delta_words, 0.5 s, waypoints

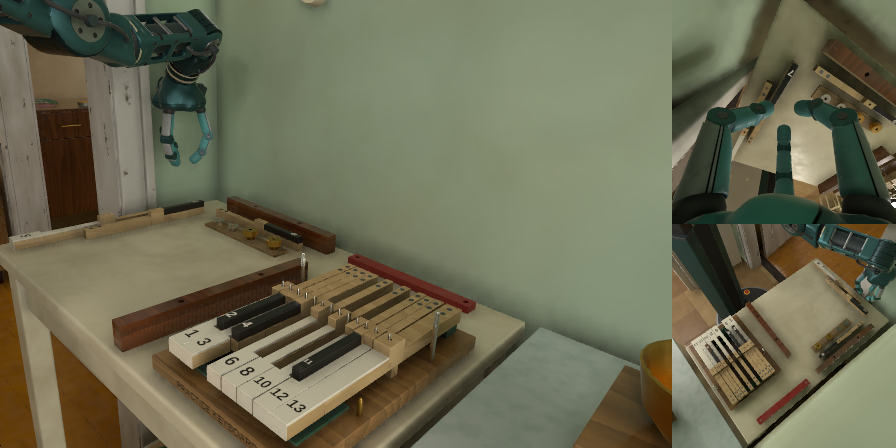R -295 230 1006, 0 100 0, 74 0 -67, 29, tips 0 -23 152, 20 11 153, -20 11 153. Base. Camera 358, 2 33 94, 100 -6 0

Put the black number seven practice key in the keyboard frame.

R down 79 tipaway 0 open 1t500500500i500500500m500500500 B500500500
